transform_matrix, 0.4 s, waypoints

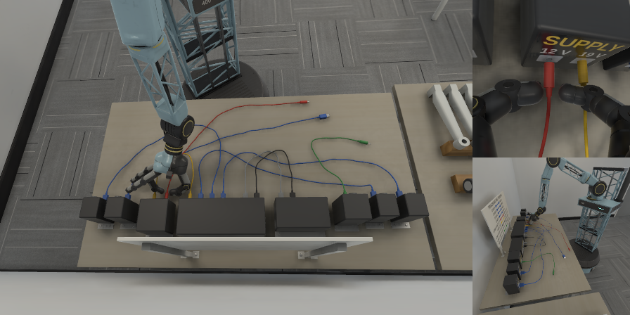R 606 -527 32, 38 -59 -71, -59 -75 30, 16, tips 0 -21 158, 30 125 157, 0 18 160, -30 124 157. Base. Camera 992 -383 976, -36 14 -92, 53 85 -7
matrix: 0.713 -0.588 0.382 0.606 -0.303 -0.750 -0.589 -0.527 0.632 0.304 -0.712 0.032; gripper: 0.016; thumb: 0.000 -0.021 0.158; index: 0.030 0.125 0.157; middle: 0.000 0.018 0.160; ring: -0.030 0.124 0.157
base: 0.000 0.000 0.000

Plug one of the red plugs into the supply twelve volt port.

matrix: 0.713 -0.588 0.382 0.607 -0.303 -0.749 -0.589 -0.527 0.632 0.304 -0.713 0.032; gripper: 0.005; thumb: 0.000 -0.015 0.158; index: 0.030 0.124 0.157; middle: 0.000 0.012 0.160; ring: -0.030 0.124 0.158
